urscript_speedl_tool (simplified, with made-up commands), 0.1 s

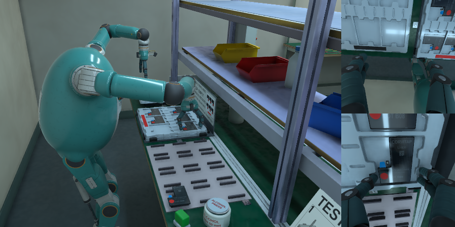R 114 669 1357, 10 99 -4, 96 -9 26, 88, tips 0 -54 145, 12 53 146, -12 51 147. L -155 498 1720, 0 100 1, 23 1 -97, 126, tips 0 76 146, 12 -74 147, -12 -74 147. Base. Camera 709, 1 40 91, 100 -1 0

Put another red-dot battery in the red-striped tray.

right: speedl(in_tool([-0.001, 0.002, -0.031, 0.11, 0.08, 0.00]), a=5)
right: rq_move(66)
right: set_thumb([0.000, -0.012, -0.005])
right: set_index([0.000, 0.000, 0.000])
right: set_middle([0.000, 0.000, 0.000])
left: speedl(in_tool([0.000, 0.000, 0.000, 0.00, 0.00, 0.00]), a=5)
left: rq_move(0)
left: set_thumb([0.000, 0.000, 0.000])
left: set_index([0.000, 0.000, 0.000])
left: set_middle([0.000, 0.000, 0.000])
set_base([0.000, 0.000, 0.00])
